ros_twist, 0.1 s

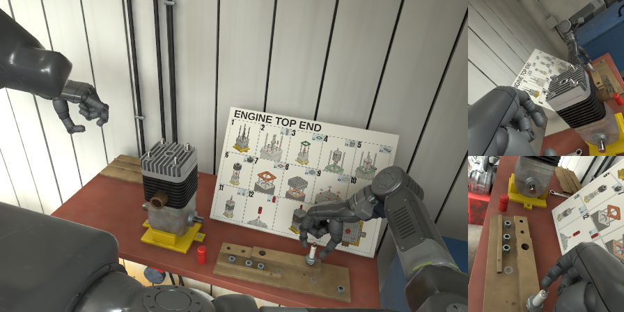R 481 -359 69, -23 12 -97, 43 90 1, 16, tips 15 25 124, 15 69 125, 6 43 74, -10 40 66, -22 39 60. L 469 162 262, 11 -36 -93, -29 88 -38, 17, tips 17 -24 106, 17 -69 108, 6 -43 74, -10 -41 66, -22 -39 60. Base. Camera -108 -326 633, 82 23 -52, 30 -95 5

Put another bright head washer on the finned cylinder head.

right_twist: {linear: {x: 0.009, y: 0.001, z: -0.044}, angular: {x: 0.00, y: 0.00, z: 0.00}}
right_gripper: {position: 0.016}
right_thumb: {thumb_x: 0.000, thumb_y: 0.000, thumb_z: 0.000}
right_index: {index_x: 0.000, index_y: 0.000, index_z: 0.000}
right_middle: {middle_x: 0.000, middle_y: 0.000, middle_z: 0.000}
right_ring: {ring_x: 0.000, ring_y: 0.000, ring_z: 0.000}
right_little: {little_x: 0.000, little_y: 0.000, little_z: 0.000}
left_twist: {linear: {x: 0.000, y: 0.000, z: 0.000}, angular: {x: 0.00, y: 0.00, z: 0.00}}
left_gripper: {position: 0.018}
left_thumb: {thumb_x: 0.000, thumb_y: 0.000, thumb_z: 0.000}
left_index: {index_x: 0.000, index_y: 0.000, index_z: 0.000}
left_middle: {middle_x: 0.000, middle_y: 0.000, middle_z: 0.000}
left_ring: {ring_x: 0.000, ring_y: 0.000, ring_z: 0.000}
left_little: {little_x: 0.000, little_y: 0.000, little_z: 0.000}
cmd_vel: {linear: {x: 0.000, y: 0.000}, angular: {z: 0.00}}
